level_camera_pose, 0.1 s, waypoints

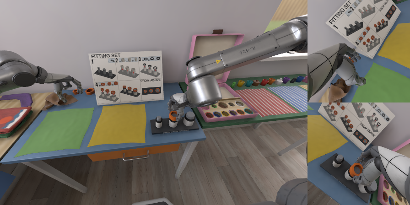R 101 403 361, -1 100 -1, -28 1 96, 39, tips 14 22 134, 27 78 135, 6 77 135, -11 46 61. L -420 367 461, 0 100 0, -38 0 -93, 67, tips 12 -10 134, 26 -93 136, 7 -93 135, -11 -44 71. Base. Head -8 42. Camera 1249, 0 67 74, 100 0 0
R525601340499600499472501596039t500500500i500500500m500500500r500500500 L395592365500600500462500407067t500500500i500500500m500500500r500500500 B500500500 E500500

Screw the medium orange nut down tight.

R525601340500600500535500594025t505546482i496476493m500479492r500501500 Lt499500500r500499499 E501500
